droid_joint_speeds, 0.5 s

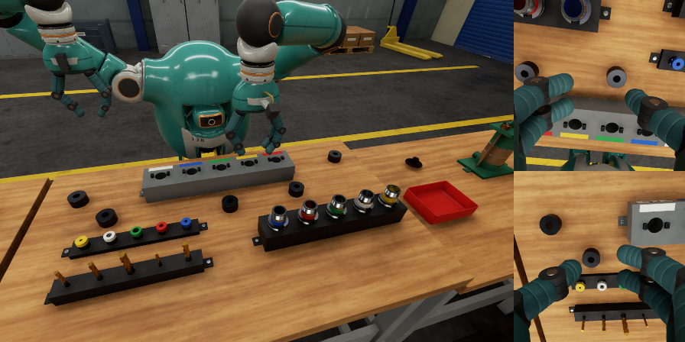R joints 29 132 26 114 -41 96 133, 332 -288 273, 0 0 -100, 0 100 0, 29, tips 0 -24 145, 12 22 146, -12 22 146. L joints 142 47 -91 72 -59 97 -31, 534 63 248, 0 0 -100, 7 -100 0, 42, tips 0 30 145, 12 -29 147, -12 -29 147. Torso joints 408. Base. Camera 969 -61 549, -74 22 -63, 26 96 3

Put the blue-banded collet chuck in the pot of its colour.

[0.00, 0.00, 0.00, 0.00, 0.00, 0.00, 0.00, 0.77, 0.000, 0.000, 0.000, 0.000, 0.000, 0.000, 0.000, 0.000, 0.000, -0.29, -0.04, -0.11, -0.25, -0.16, -0.18, -0.02, 0.67, 0.000, 0.000, 0.000, 0.000, 0.000, 0.000, 0.000, 0.000, 0.000, 0.000, 0.000, 0.000, 0.000]
